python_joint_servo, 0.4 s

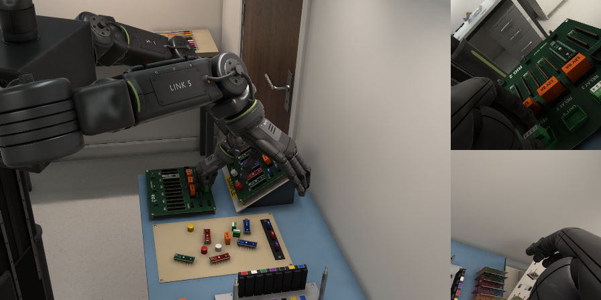R joints 122 34 -112 104 79 -67 73, 561 -100 502, 0 0 -100, 100 0 0, 81, tips 13 -10 103, 18 89 104, 3 90 105, -11 90 102, -24 88 86. L joints 44 61 -93 65 -75 75 22, 297 439 55, 0 0 -100, 91 42 0, 9, tips 12 -28 105, 20 -49 106, 6 -50 105, -8 -35 49, -18 -34 45. Torso joints 922. Base. Camera 640 -829 1020, -19 82 -54, 97 24 3
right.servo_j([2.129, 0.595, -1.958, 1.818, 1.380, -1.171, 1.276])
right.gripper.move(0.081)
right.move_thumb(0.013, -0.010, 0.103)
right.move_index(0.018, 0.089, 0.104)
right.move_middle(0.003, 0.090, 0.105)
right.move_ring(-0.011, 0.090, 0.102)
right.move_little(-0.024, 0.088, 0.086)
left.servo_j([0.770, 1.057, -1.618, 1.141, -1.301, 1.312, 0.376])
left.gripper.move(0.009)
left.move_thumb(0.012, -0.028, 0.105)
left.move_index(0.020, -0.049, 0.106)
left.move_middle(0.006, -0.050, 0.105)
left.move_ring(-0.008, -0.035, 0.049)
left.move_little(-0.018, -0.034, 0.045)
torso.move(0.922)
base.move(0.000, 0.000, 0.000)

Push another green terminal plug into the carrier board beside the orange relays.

right.servo_j([2.128, 0.594, -1.958, 1.816, 1.381, -1.170, 1.275])
left.servo_j([0.768, 1.049, -1.622, 1.129, -1.302, 1.307, 0.372])
left.gripper.move(0.000)
left.move_thumb(0.014, -0.036, 0.103)
left.move_index(0.019, -0.045, 0.104)
left.move_middle(0.005, -0.046, 0.104)
left.move_ring(-0.008, -0.035, 0.050)
